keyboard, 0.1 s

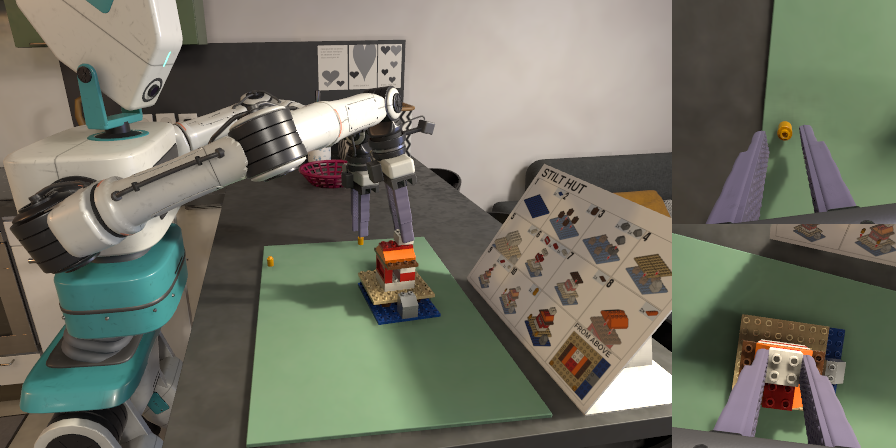R 131 360 860, 20 98 4, 20 0 -98, 30. L 56 464 1131, 0 100 1, 36 1 -93, 31. Base. Camera 1415, -1 37 93, 100 2 0

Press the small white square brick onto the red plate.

R> x29
